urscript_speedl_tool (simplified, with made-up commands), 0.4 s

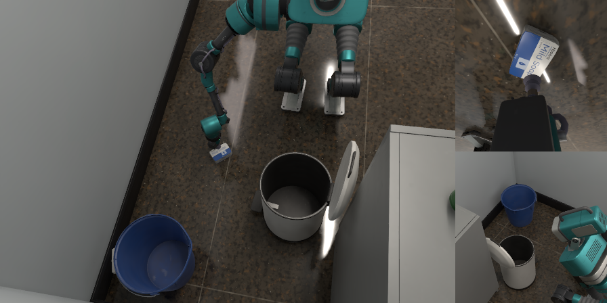R -236 1464 765, 4 100 -2, -92 5 40, 40. Camera 1546, -12 89 45, 99 13 0

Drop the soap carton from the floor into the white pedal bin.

speedl(in_tool([-0.005, -0.001, 0.111, -0.16, 0.10, 0.01]), a=5)
rq_move(255)
